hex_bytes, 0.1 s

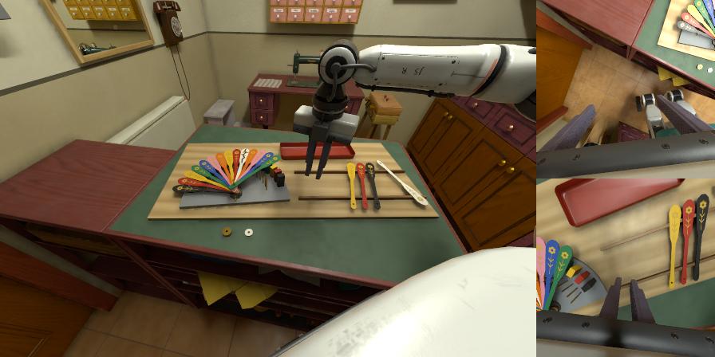R 125 338 375, 0 100 0, 89 0 -46, 18. L -408 140 78, 0 100 0, 91 0 41, 128. Base. Head -24 44. Camera 431, 0 69 72, 100 0 0

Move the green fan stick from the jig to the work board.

7826FC7FB7FB7F888FDB0800800800800800800000800800800800800
